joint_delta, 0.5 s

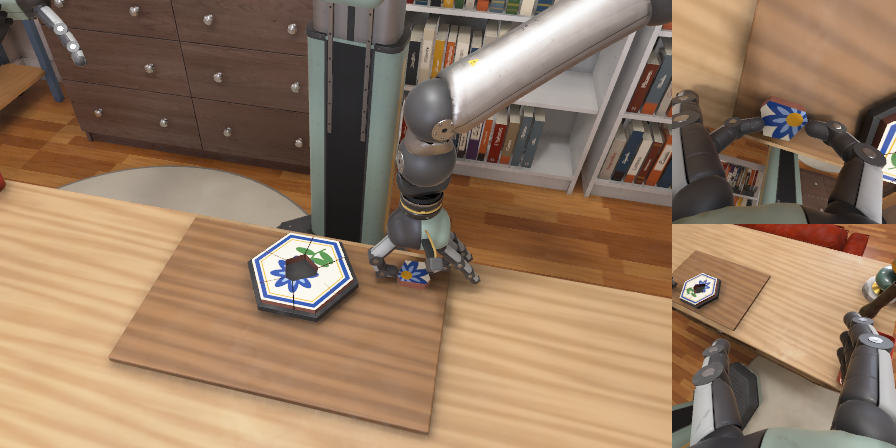R joints -24 60 47 131 -73 4 166, 460 -330 270, 61 46 -64, 60 -80 0, 126, tips 0 -75 145, 23 74 147, 0 74 147, -23 74 147. L joints 95 52 -122 111 -65 -8 -98, 445 319 23, -1 2 -100, 44 -90 -2, 43, tips 0 32 129, 23 -94 136, 0 -29 130, -23 -94 136. Torso joints 752. Base. Camera 1019 418 693, -66 -27 -70, -37 93 0

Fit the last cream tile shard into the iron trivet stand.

Ri500500500m500500500r500500500 L527510513522471516516485t500498499i500502501m500504499r500504502 B500500500
